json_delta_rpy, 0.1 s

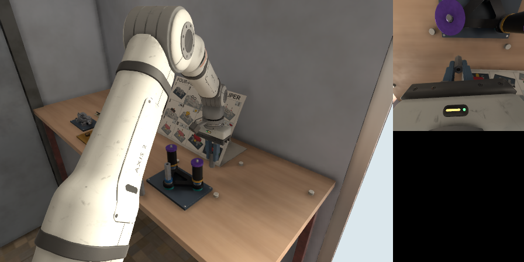R 634 196 89, 0 0 -100, -1 100 0, 17. Base. Camera 46 -217 571, 68 56 -47, 63 -78 -1

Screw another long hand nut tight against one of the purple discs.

{"arm": {"position": {"x": 4.2, "y": 1.8, "z": 5.2}, "rotation": {"roll": 0.1, "pitch": 0.1, "yaw": 8.4}, "grip": 0.00}}
